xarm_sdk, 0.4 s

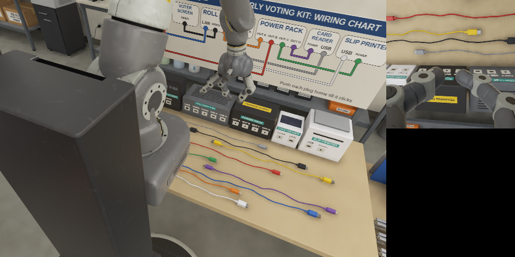R 508 -128 275, 9 -13 -99, 12 99 -12, 13, tips 0 -19 176, 30 122 159, 0 17 178, -30 122 159. Base. Camera -259 -245 775, 71 25 -66, 38 -92 6
arm.set_servo_cartesian([508.2, -127.6, 275.0, -173.3, 6.2, 173.7])
arm.set_gripper_position(73)
arm.move_thumb(0.0, -19.4, 176.2)
arm.move_index(30.3, 122.1, 159.3)
arm.move_middle(0.0, 16.9, 178.0)
arm.move_ring(-30.3, 122.1, 159.3)
base.move(0.0, 0.0, 0.0)

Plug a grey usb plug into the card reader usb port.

arm.set_servo_cartesian([525.4, -189.9, 235.2, -168.4, 13.2, 170.4])
arm.set_gripper_position(72)
arm.move_thumb(0.0, -20.2, 176.0)
arm.move_index(30.3, 125.6, 155.8)
arm.move_middle(0.0, 17.1, 178.3)
arm.move_ring(-30.3, 125.6, 155.8)
